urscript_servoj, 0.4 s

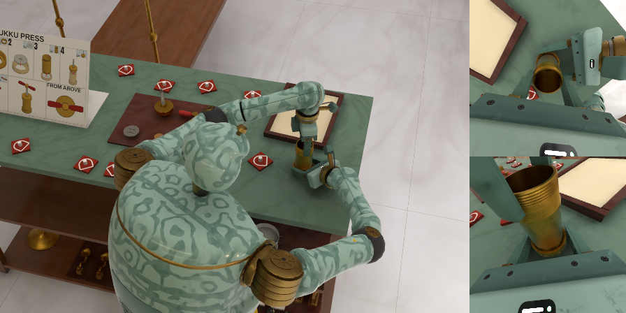R joints 79 17 -89 65 141 -32 118, 618 75 17, 19 88 -44, 98 -21 0, 67. L joints 89 8 -61 61 115 -135 -126, 618 78 107, 0 0 -100, -67 -75 0, 54. Torso joints 238. Base. Camera -494 -708 1507, 49 48 -73, 68 -74 -3
servoj([1.3861, 0.2940, -1.5519, 1.1424, 2.4580, -0.5643, 2.0607]) # right
rq_move(99) # right
servoj([1.5551, 0.1414, -1.0652, 1.0630, 2.0031, -2.3514, -2.1961]) # left
rq_move(131) # left
set_torso([0.238])
set_base([0.000, 0.000, 0.0000])

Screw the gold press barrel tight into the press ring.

servoj([1.3878, 0.2943, -1.5542, 1.1421, 2.4576, -0.5667, 2.0633]) # right
rq_move(123) # right
servoj([1.5038, 0.1174, -0.9637, 1.0731, 1.9525, -2.4364, -2.8008]) # left
rq_move(96) # left
